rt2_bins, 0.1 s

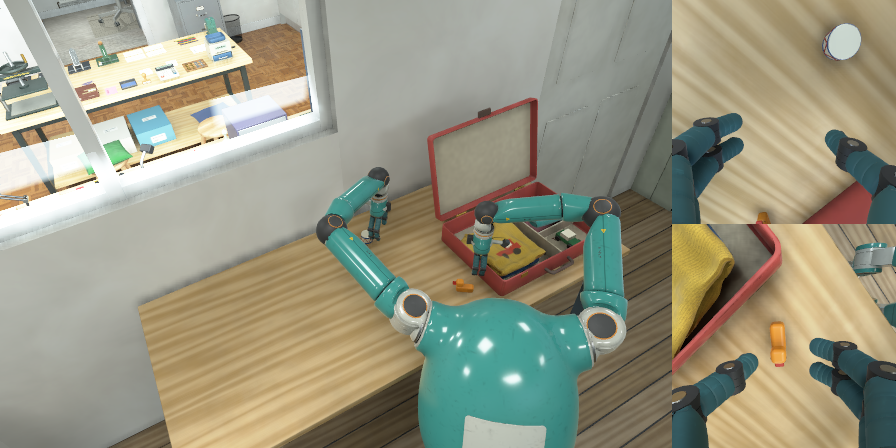R 417 32 152, 1 0 -100, -100 1 -1, 44, tips 0 -31 145, 12 30 147, -12 30 146. L 547 375 166, 0 1 -100, 97 -25 0, 71, tips 0 45 145, 12 -43 147, -12 -43 147. Base. Camera -691 199 1334, 72 20 -67, 19 -98 -9

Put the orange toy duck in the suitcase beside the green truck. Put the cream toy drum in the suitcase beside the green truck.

0 129 131 124 128 128 128 167 128 128 128 128 128 128 128 128 128 135 134 125 128 128 134 111 128 128 128 128 128 128 128 128 128 128 128 128
